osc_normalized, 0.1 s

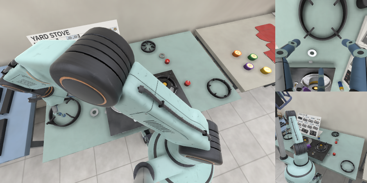R 308 497 130, 0 -1 -100, 87 -50 1, 124, tips 0 -70 147, 61 35 147, -60 35 147. Base. Head -17 66. Camera 32 192 664, 39 -12 -91, -30 -96 0

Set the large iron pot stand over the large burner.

[0.007, 0.141, -0.015, 0.000, 0.000, 0.000, -0.75, 0.000, 0.000, 0.000, 0.000, 0.000, 0.000, 0.000, 0.000, 0.000, 0.000, 0.000, 0.000, 0.000, 0.000]
